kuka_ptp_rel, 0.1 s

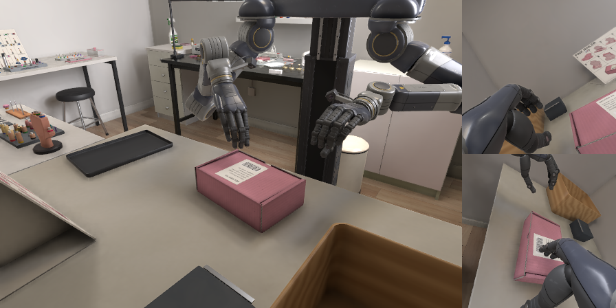R joints 39 45 -53 116 56 -99 -6, 417 -98 902, -2 -3 -100, 60 80 -3, 96, tips 15 -12 123, 22 106 124, 4 106 126, -13 106 122, -28 105 102. L joints 84 61 -117 132 -26 -41 83, 470 153 942, 69 -21 -69, -68 12 -72, 44, tips 15 -17 124, 21 -77 125, 4 -76 125, -13 -77 121, -27 -79 110. Torso joints 498. Base. Camera 1107 312 1242, -76 -47 -45, -52 86 -2

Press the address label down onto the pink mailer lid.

R: PTP_REL {A1 4.96, A2 1.61, A3 -0.18, A4 0.96, A5 4.31, A6 -0.67, A7 -1.40}
R: GRIP(95.5)
L: PTP_REL {A1 0.67, A2 1.39, A3 0.96, A4 -0.11, A5 1.28, A6 1.24, A7 0.41}
L: GRIP(45.1)
